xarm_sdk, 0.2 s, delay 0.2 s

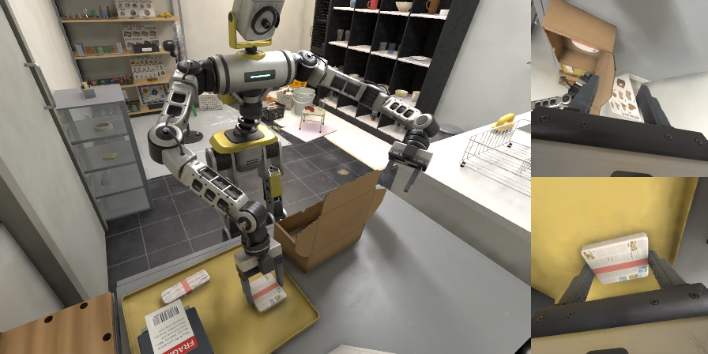R 605 -233 821, 34 2 -94, -6 100 0, 81. L 565 230 983, 28 -71 -64, 93 36 0, 60. Base. Camera 949 -432 1451, -72 40 -57, 47 88 2
right.set_servo_cartesian([605.0, -233.5, 821.3, -179.8, 19.7, -176.3])
right.set_gripper_position(630)
left.set_servo_cartesian([564.6, 230.0, 983.2, 179.7, 50.0, 110.9])
left.set_gripper_position(463)
base.move(0.0, 0.0, 0.0)

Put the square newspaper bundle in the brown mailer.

right.set_servo_cartesian([584.8, -234.3, 876.2, -179.8, 19.9, -176.3])
right.set_gripper_position(584)
left.set_servo_cartesian([564.4, 230.1, 983.4, 179.7, 50.0, 110.8])
